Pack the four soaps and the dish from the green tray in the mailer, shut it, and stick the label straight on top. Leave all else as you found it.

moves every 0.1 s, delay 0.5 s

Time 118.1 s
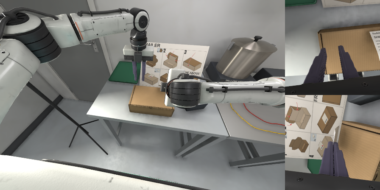C549 R527586334510563577491578437000e597541277 L494589349500600500599500489029e433523305 E509549

hold
R500501500
R500506502
R499511503
R499514499500501500500
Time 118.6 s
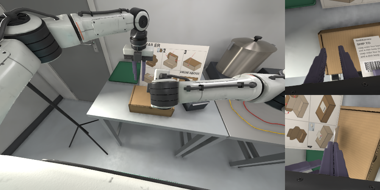C549 R517586332510564576491577436000e585542283 L494589350500600500599501488029e434523305 E509549

R499515494 L502501500
R498515490 L510505498
R498515489e499506500 L521510496
R499516491e498505500 L530515495500501500500
R499517493 L535518494
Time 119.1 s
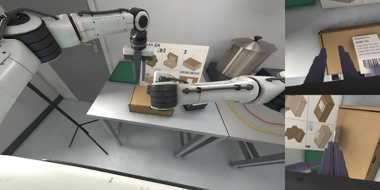C549 R516590333510564576491577436000e585544283 L494589350500600500599500488029e434523305 E509549

R499518494 L537520494
R500517496 L536520494
R500514497 L527522495
R500510499 L516523496e514511498
L507521498e506508499
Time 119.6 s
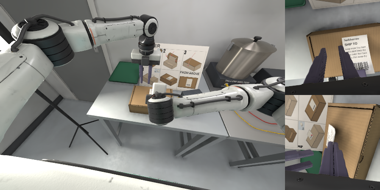C549 R516598328510564576491577436000e584548283 L504594348500600500599500487029e441525305 E509549

L502515499e500507500
L501511500e500504500
L500507500e499502500
hold
hold
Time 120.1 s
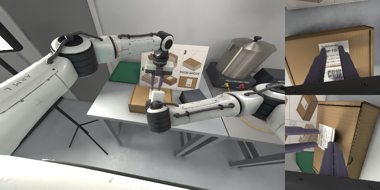C549 R516605326510564576491577437000e583553282 L518607345499600500599501487029e456533304 E509549

hold
R499500500500500500514
hold
hold
hold
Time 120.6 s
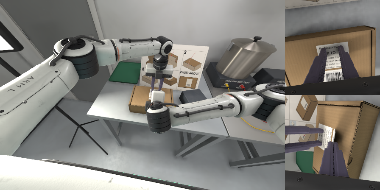C549 R516605327510564576491577436000e583553282 L519609345500600500599500487029e456534304 E509549

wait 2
R502498497499500500500
R506495493497500501500
R512492491495500501500
R518490489494500501500
R527486489493500500500 L499502498
